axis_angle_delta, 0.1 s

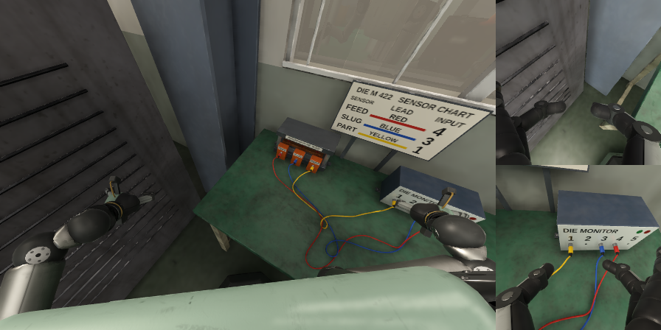R 324 -626 173, 51 -56 -66, -61 -77 18, 70, tips 0 -45 143, 23 103 129, 0 43 145, -23 101 131. L 478 370 167, 75 6 -66, 0 -100 -9, 31, tips 0 25 129, 23 -102 129, 0 -24 131, -23 -103 129. Base. Camera 131 -6 719, 63 -6 -77, -9 -100 0

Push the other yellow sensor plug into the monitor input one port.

right position: -0.3 0.5 0.0; rotation: 0.70 -0.48 0.53 1.0; gripper: 7.0; thumb: 0.0 0.0 0.0; index: 0.0 0.0 0.0; middle: 0.0 0.0 0.0; ring: 0.0 0.3 -0.3
left position: -0.2 -0.1 0.1; rotation: 0.52 -0.85 0.09 0.1; gripper: 3.2; thumb: 0.0 0.0 0.0; index: 0.0 0.0 0.0; middle: 0.0 0.0 0.0; ring: 0.0 0.0 0.0
base: 0.0 0.0 0.0
